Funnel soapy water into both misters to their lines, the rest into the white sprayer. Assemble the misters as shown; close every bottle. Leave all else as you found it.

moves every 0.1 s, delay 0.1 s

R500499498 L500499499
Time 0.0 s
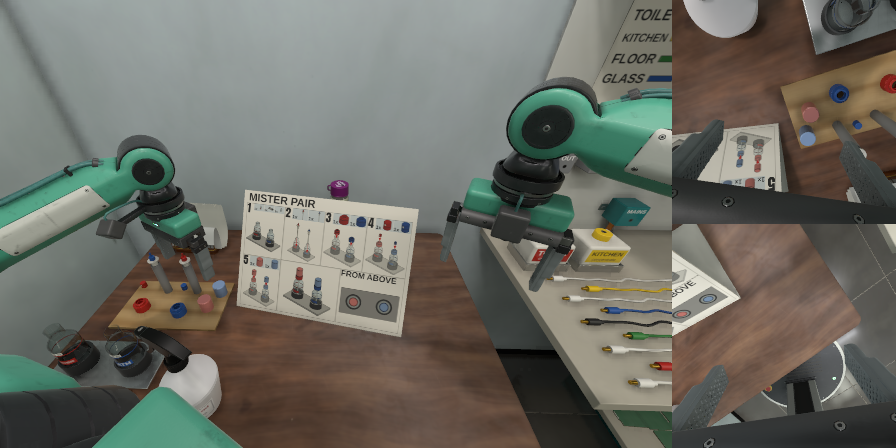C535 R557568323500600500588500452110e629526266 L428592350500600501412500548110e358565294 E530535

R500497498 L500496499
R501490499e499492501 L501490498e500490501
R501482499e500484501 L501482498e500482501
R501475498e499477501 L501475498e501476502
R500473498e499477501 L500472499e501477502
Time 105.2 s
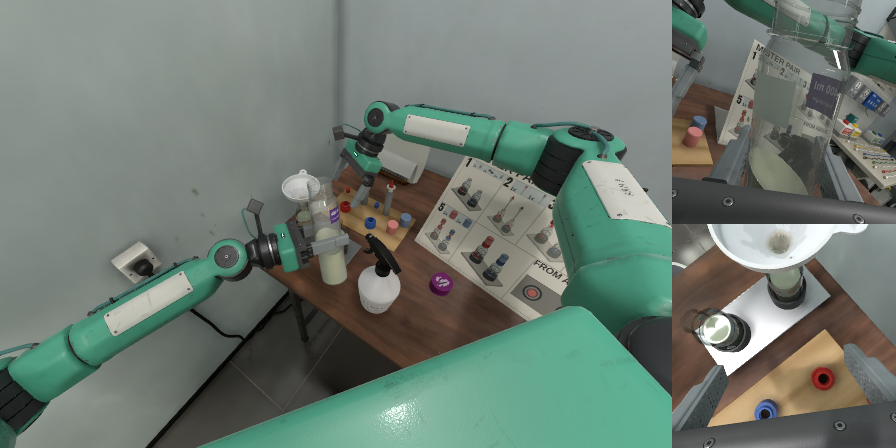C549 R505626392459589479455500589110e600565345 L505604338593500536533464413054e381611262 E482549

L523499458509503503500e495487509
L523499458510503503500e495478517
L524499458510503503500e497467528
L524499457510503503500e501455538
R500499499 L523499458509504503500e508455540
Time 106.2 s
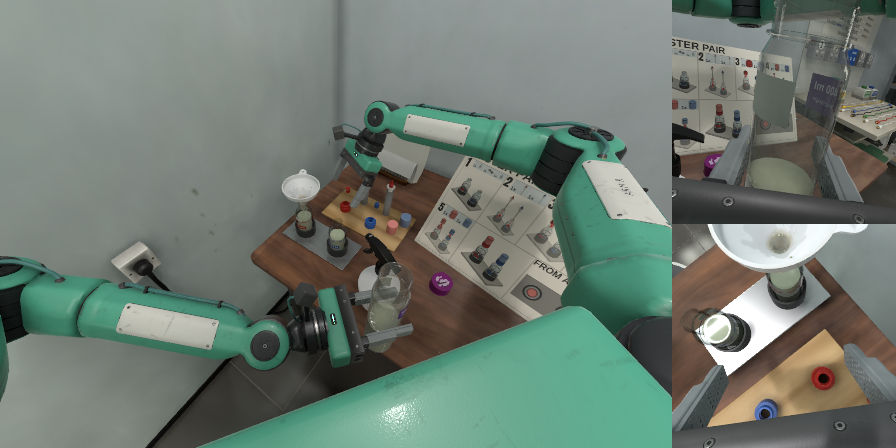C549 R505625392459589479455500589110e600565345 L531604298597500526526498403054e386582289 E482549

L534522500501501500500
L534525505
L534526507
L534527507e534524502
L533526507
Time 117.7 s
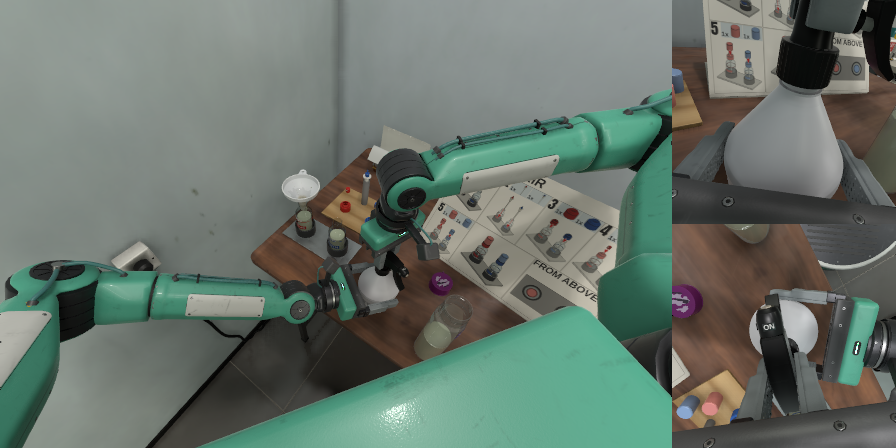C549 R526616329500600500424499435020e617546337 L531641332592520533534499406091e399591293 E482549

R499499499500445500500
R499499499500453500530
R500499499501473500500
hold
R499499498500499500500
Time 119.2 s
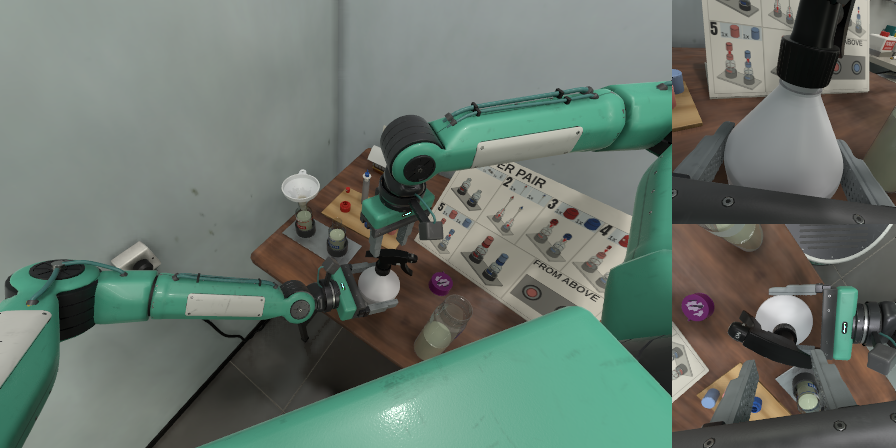C549 R526603329500600500408500462050e618538336 L531641332592520533534500406091e399590293 E482549

R499500499500554500500
R500499499500554500500
R499499499500555499500e500498501
R499499499500554499500
R499498498500554499500
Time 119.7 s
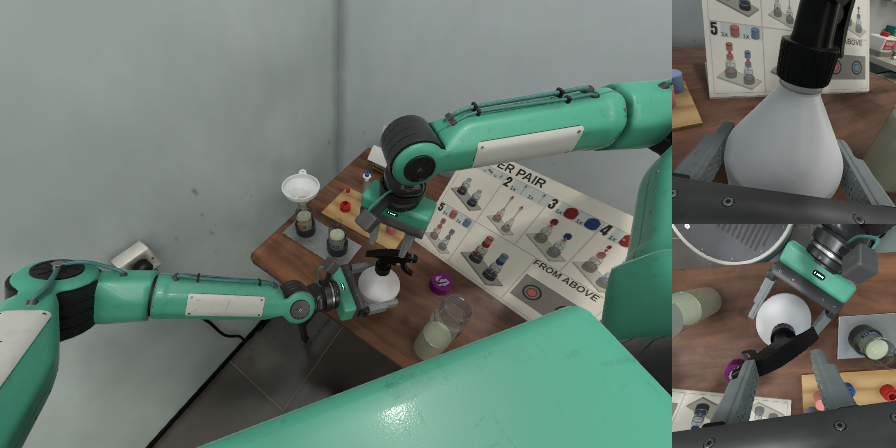C549 R526603329500600500417500556050e618537335 L531641332592520533534500406091e399590293 E482549

R500499498500554500500e501498499
R500499499500554500500
R500499499500554499500
R499504499500546499500
R499516498500527500500
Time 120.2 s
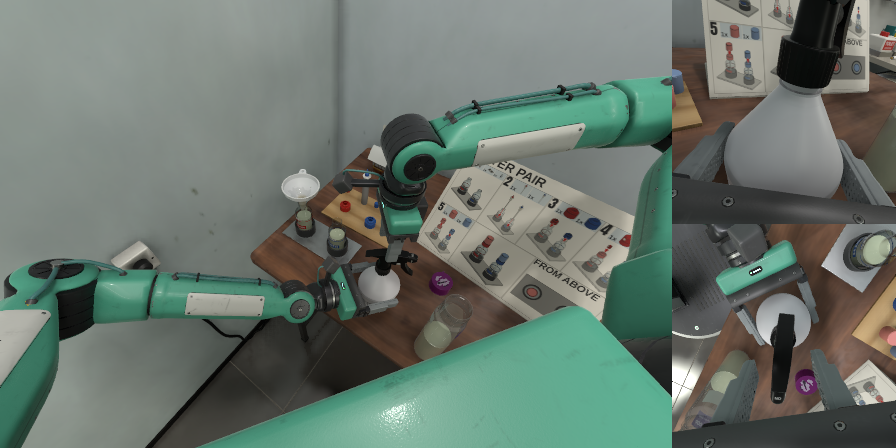C549 R526603329500600500499500600050e618536335 L531641332592520533534500406091e399590293 E482549

R500526498e498510503
R500529498
R500524499501500500460
R499512498501500500460
R499502499500499500465
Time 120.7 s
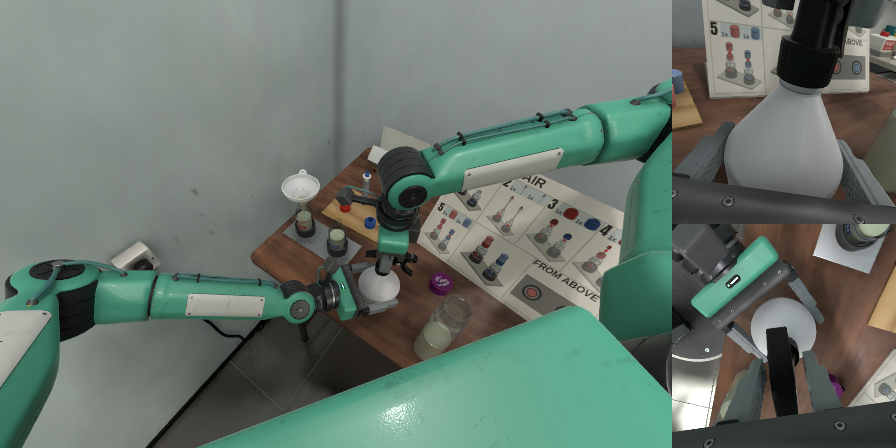C549 R526616329500600500514500599025e617542337 L531641332592520533534500406091e399590293 E482549

R499499499
R499499499500500500500
L501499498501500500500
hold
hold
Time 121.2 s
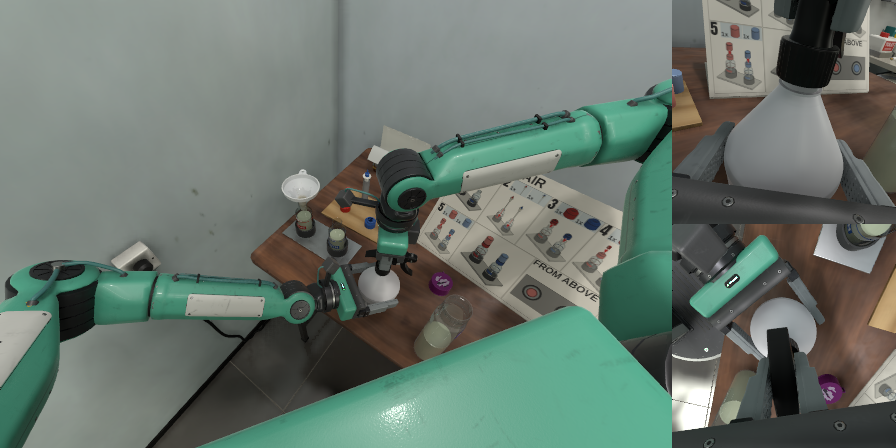C549 R526616329500600500514500599020e617542337 L531641332592520533534499406091e399591293 E482549

R499499499
hold
hold
R499499499500478500500
R499499499500456500500e499498501
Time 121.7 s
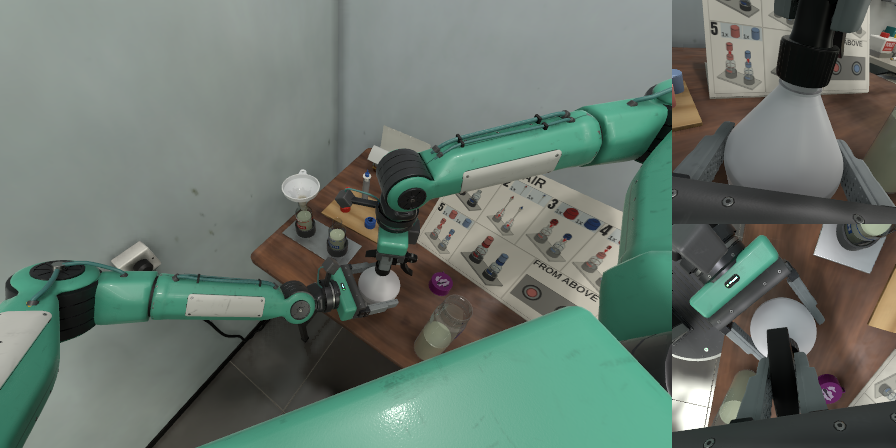C549 R526616329500600500511500599020e617542337 L531641332592520533534499406091e399591293 E482549

R499499499500446500500
R499499499500446500500
R499499499500446500500e499497501
R499499499500446500500
R499499499500446500500
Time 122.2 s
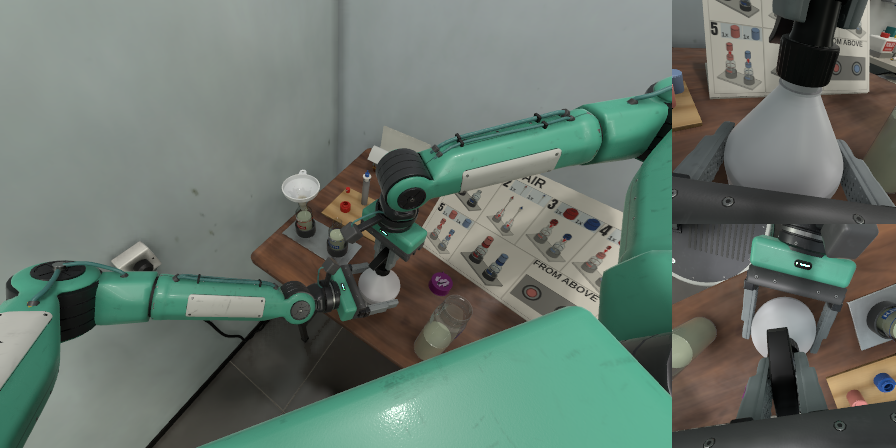C549 R526616329500600500425500566020e616541337 L531641332592520534534499406091e399591293 E482549

R500499499500446500500e500498500
R500499499500446501500
R500498499500445500500
R499498499500446500500e497497502
R499499499500445500500
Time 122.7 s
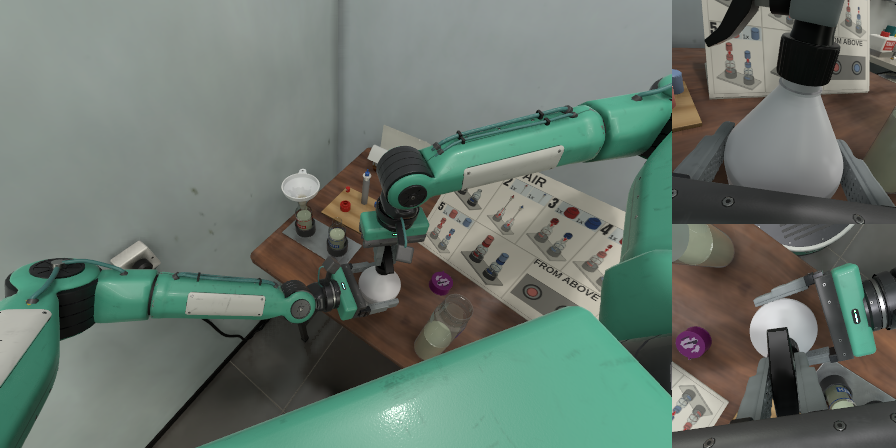C549 R526615329500600500403500474020e616540337 L532641332592520534534500406091e399590294 E482549

R499498499501446500500
R500499499501446500500e499498500
R500498499500446500500
R500498499500449500530
R499499500500468500500
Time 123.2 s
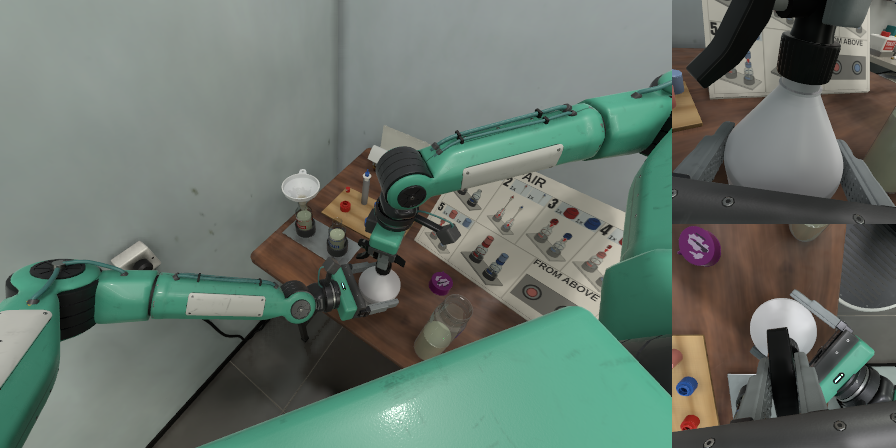C549 R526615329500600499467500406020e616539337 L532641332592520534534500406091e399590294 E482549

R499499499500487500500
hold
R500495498 L499498499
R500474499e503485496
R499456500501504500500
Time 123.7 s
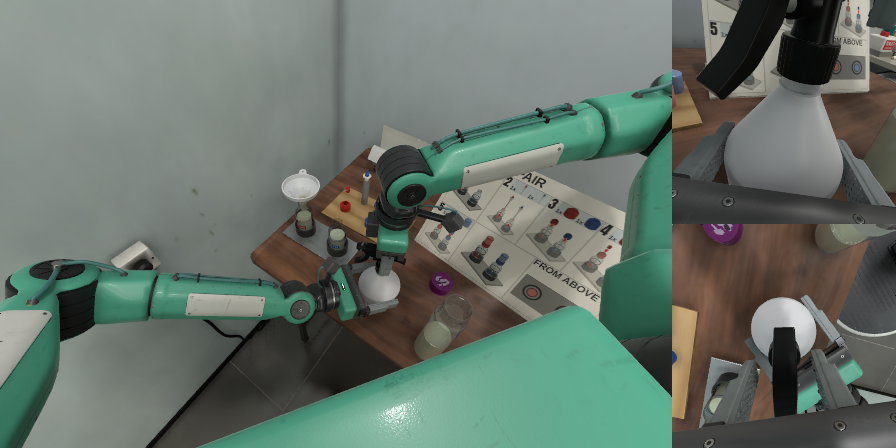C549 R527614329500600499486499401050e616539337 L531641332592520533534500406091e399590293 E482549

R498465499501522500500
R499486498500541500500
R500498499499552500500e498498500
R500500500500554500500
R500499499500555499500e497497501
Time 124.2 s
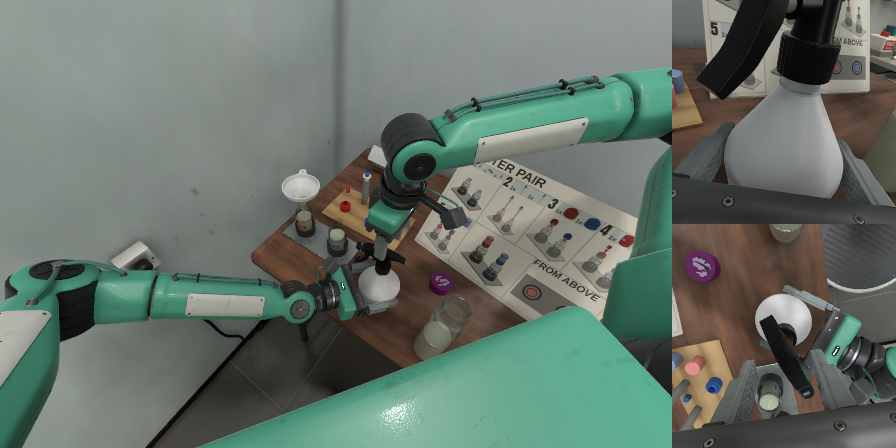C549 R526603329500600500433499425050e618533335 L531641332592520533534500406091e399591293 E482549

R499499498500555499500
R499499498500555500500e498497500
R499500499500554500500
R500499499500554500500
R500499499500555499500e497498501
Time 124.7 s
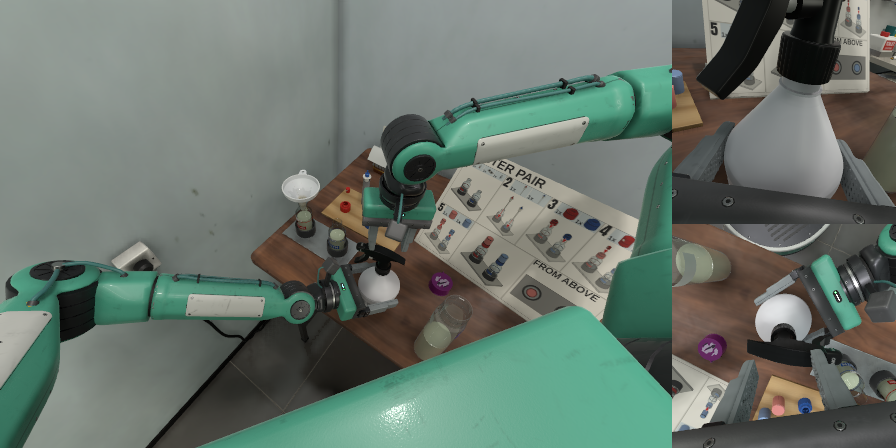C549 R526603329500600500401500514050e617532335 L531641332592520534534500406091e399591293 E482549

R499499498500555499500
R499499499500554500500e497497500
R499499499500555500500 L500499498
R500499499500555500500
R500499498500555499500e498497501
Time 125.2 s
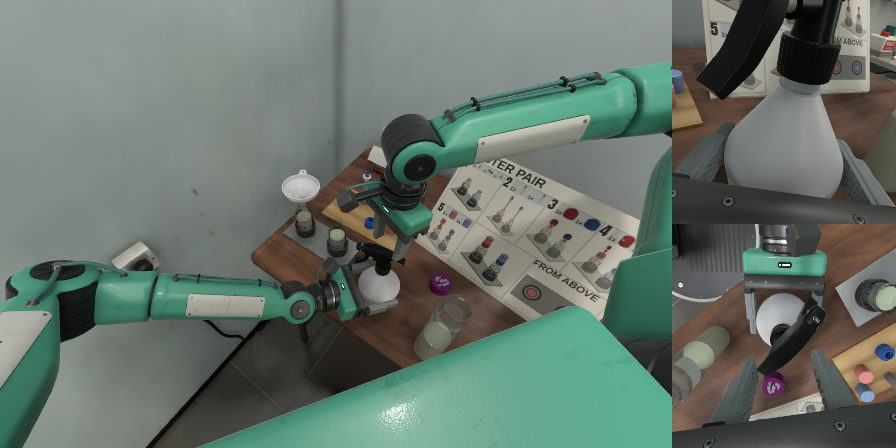C549 R526603329499600500457500590050e617531335 L531641332592520534534500406091e399591293 E482549

R499501498500550499500
R499511499500532500500
R500523499500512500500
R500529498e495511506
R499527498500500500460
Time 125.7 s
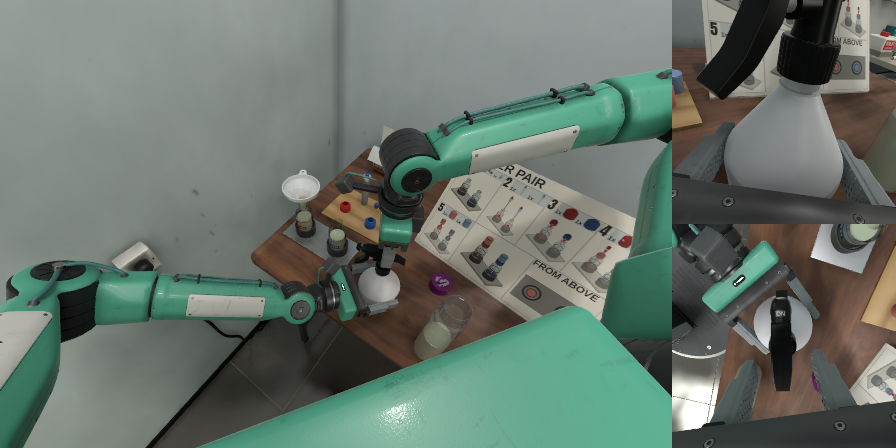C549 R526610329500600500514500599050e617533336 L531642332592520534534500406091e399591293 E482549

R499516498501500500460
R500505498501500500460
R500499499500500500471
hold
hold
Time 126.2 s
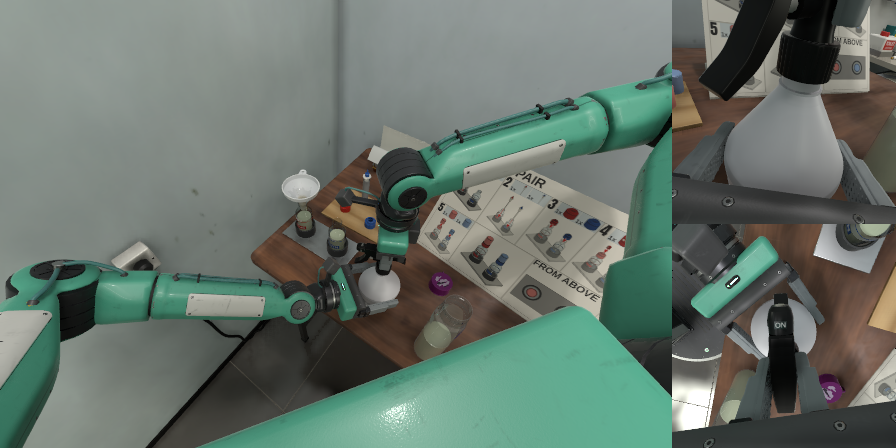C549 R526615329500600500514500599021e615535337 L531641332592520533534500406091e399591293 E482549

R499499499500496500500
R499499499500478500500
R499498499500459500500e498498501
R499497499500449500500
R499496499501448500500
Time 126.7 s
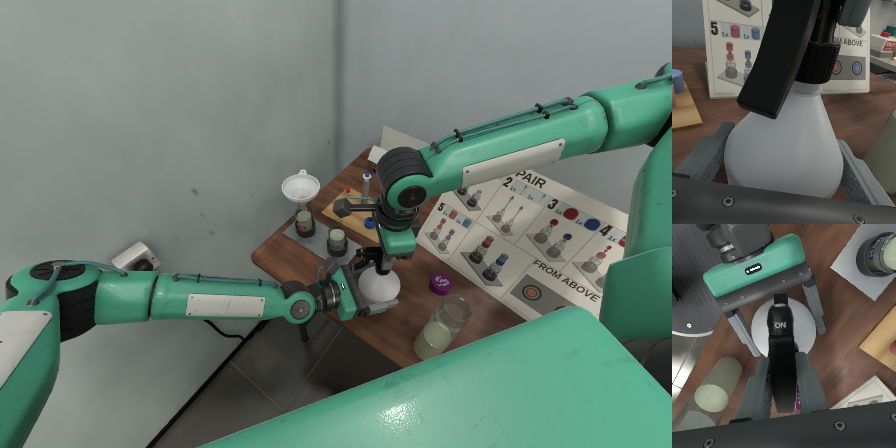C549 R526615329500600500475500597021e615535337 L531641332592520534534499406091e399591293 E482549

R500494499501448500500e501496499
R500493499500450500500e500494499
R499494499500468500500
hold
R499499499500498500500
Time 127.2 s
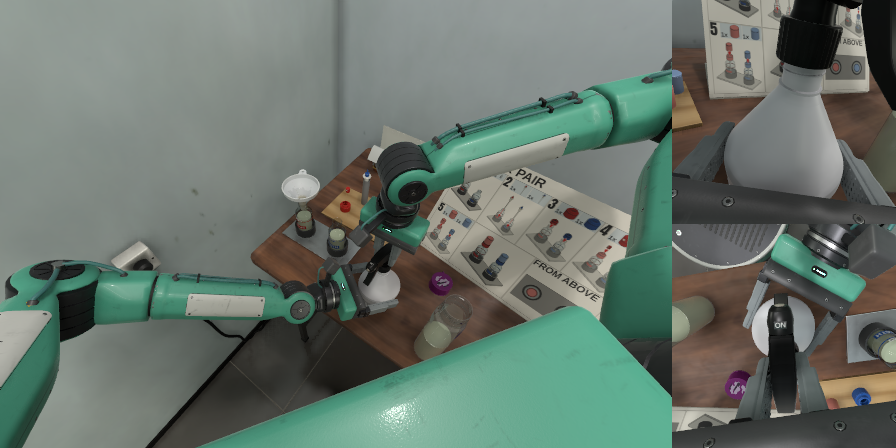C549 R526613329500600500416500554021e615533337 L531641332592520534534500406091e399591293 E482549

hold
hold
R500488498
R500477498
R500468499
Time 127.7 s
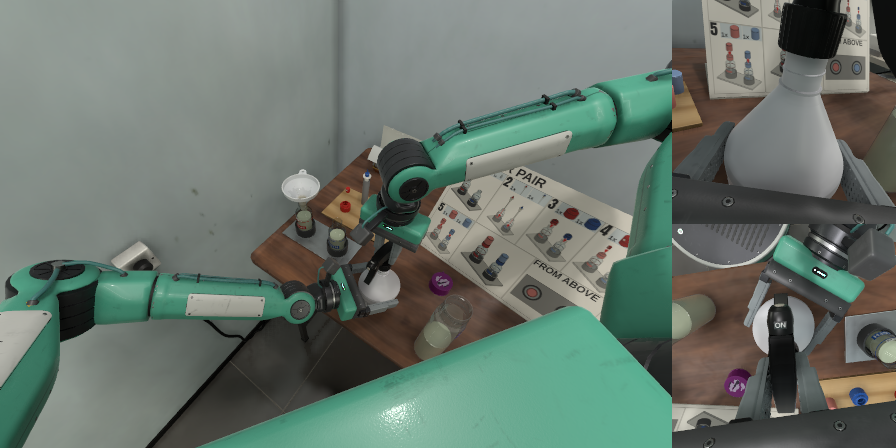C549 R526610329500600500416500554021e615533336 L531641332592520533534500406091e399591293 E482549

R500465500
R500463501e504484493
R500463501e504483493
R501463502e505484492
R501464502
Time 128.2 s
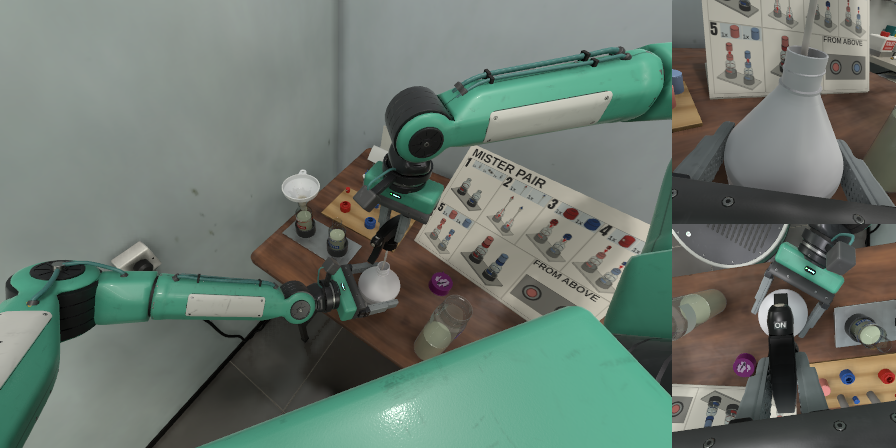C549 R527593330500600500416500553021e618526333 L531641332592520533534500406091e399591293 E482549

R502463503500500500500
R502464503
R501466502
R500470501 L500499499500500500519
R500481500
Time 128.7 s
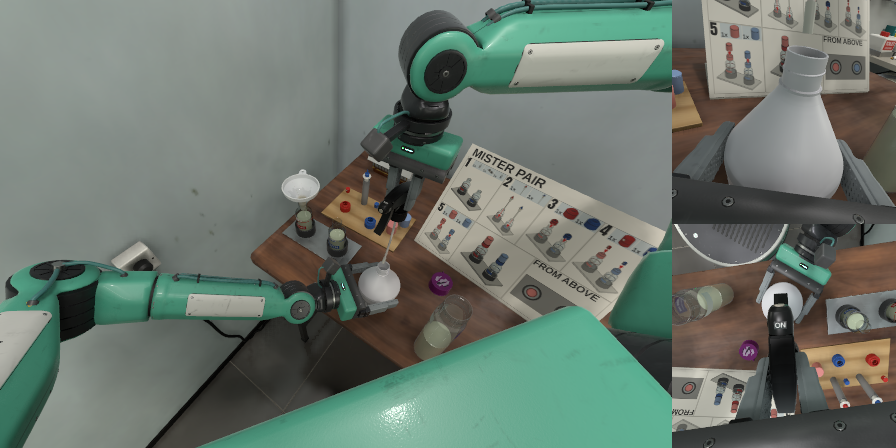C549 R528575332500600500415500553021e620520329 L531641332592520533534500406091e399591293 E482549

hold
L500498498
L497498497
R499499498 L485495493e486495495
L471493489e473491489
